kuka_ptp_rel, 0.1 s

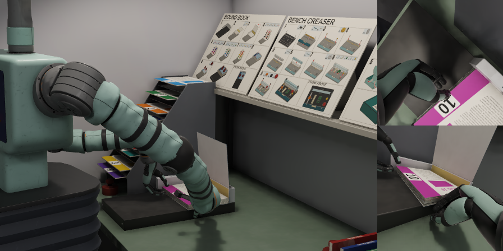R joints 54 19 -89 43 30 16 69, 548 -11 846, 3 58 -81, 89 35 29, 5, tips 13 30 105, 18 48 105, 3 48 105. L joints 34 18 -32 77 58 -101 -125, 529 150 895, 75 -13 -64, 63 -11 76, 12, tips 12 -27 105, 17 -51 105, 3 -52 106. Torso joints 389. Base. Camera -561 -1433 1507, 59 78 -20, 80 -60 0

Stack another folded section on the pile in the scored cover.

R: GRIP(10.2)
L: GRIP(12.0)
